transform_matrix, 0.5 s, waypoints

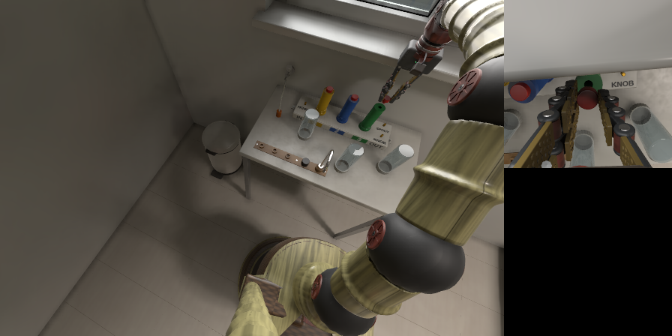R 712 -86 937, -1 1 -100, -18 -98 0, 23. Base. Camera 38 208 1500, 41 13 -90, 31 -95 0
matrix: 0.984 -0.179 -0.007 0.712 -0.178 -0.984 0.005 -0.086 -0.007 -0.004 -1.000 0.937; gripper: 0.023
base: 0.000 0.000 0.000

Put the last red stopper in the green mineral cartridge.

matrix: 0.984 -0.178 -0.001 0.713 -0.178 -0.984 0.000 -0.086 -0.001 0.001 -1.000 0.935; gripper: 0.017
